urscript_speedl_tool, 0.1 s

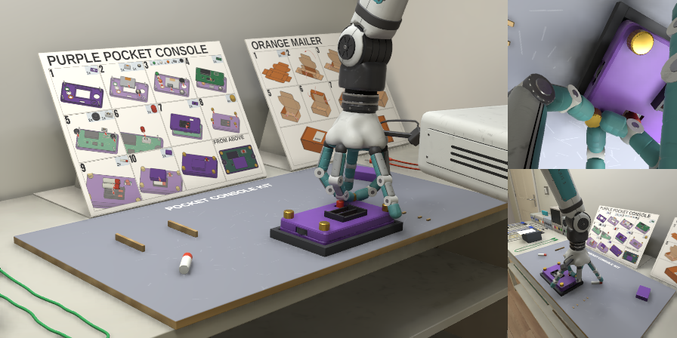R 171 378 1284, -4 100 -7, -97 -6 -25, 10, tips 0 -12 133, 100 -32 140, 10 9 133, -5 13 132, -100 -33 140. Base. Camera 424, 1 25 97, 100 -2 0

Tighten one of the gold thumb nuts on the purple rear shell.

speedl(in_tool([0.000, 0.000, 0.000, 0.00, 0.00, 0.00]), a=5)
rq_move(255)
set_thumb([0.000, -0.110, 0.130])
set_index([0.000, 0.000, 0.000])
set_middle([0.080, 0.090, 0.120])
set_ring([-0.040, 0.110, 0.110])
set_little([0.000, 0.000, 0.000])
set_base([0.000, 0.000, 0.00])
